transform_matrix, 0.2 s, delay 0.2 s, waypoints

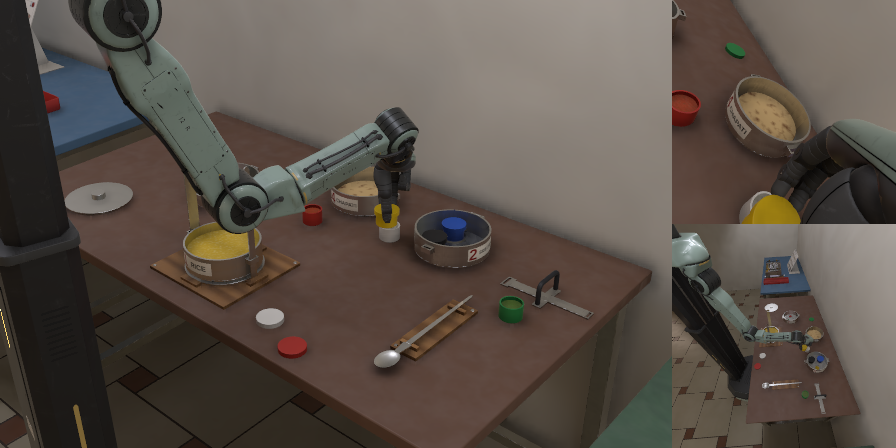R 637 81 104, -1 -1 -100, 60 80 -1, 49, tips 18 20 149, 31 88 150, 8 87 150, -13 52 68. Base. Camera -310 -1288 999, 45 75 -49, 85 -52 -2
matrix: -0.796 0.605 -0.007 0.637 0.605 0.796 -0.008 0.081 0.000 -0.010 -1.000 0.104; gripper: 0.049; thumb: 0.018 0.020 0.149; index: 0.031 0.088 0.150; middle: 0.008 0.087 0.150; ring: -0.013 0.052 0.068
base: 0.000 0.000 0.000

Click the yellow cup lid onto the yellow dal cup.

matrix: -0.665 0.746 -0.005 0.720 0.746 0.665 -0.005 0.006 0.000 -0.007 -1.000 0.124; gripper: 0.034; thumb: 0.019 0.030 0.147; index: 0.030 0.082 0.149; middle: 0.008 0.081 0.149; ring: -0.014 0.052 0.068
base: 0.000 0.000 -0.001
